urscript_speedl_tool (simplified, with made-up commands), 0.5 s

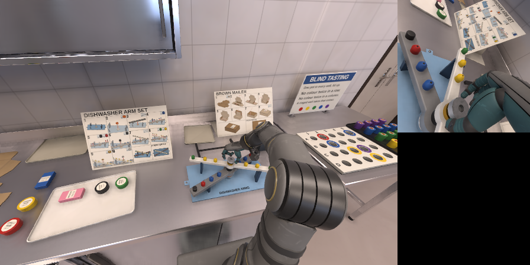R 145 501 452, 2 100 0, -87 1 50, 26, tips 12 13 104, 13 67 106, 6 36 62. Base. Camera 619, 0 61 80, 100 0 0

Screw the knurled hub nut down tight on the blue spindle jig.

speedl(in_tool([-0.001, -0.001, 0.001, -0.01, 0.00, -1.05]), a=5)
rq_move(204)
set_thumb([0.001, 0.017, -0.001])
set_index([0.001, -0.017, -0.003])
set_middle([0.000, 0.000, 0.000])
set_base([0.000, 0.000, 0.000])
